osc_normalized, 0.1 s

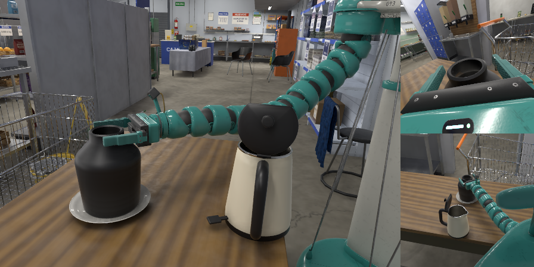R 992 -263 202, 99 -10 1, -10 -99 0, 110. Camera 1170 388 431, -54 -77 -33, -82 57 3

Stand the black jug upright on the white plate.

[0.000, 0.000, 0.000, 0.000, 0.000, 0.000, -1.00]
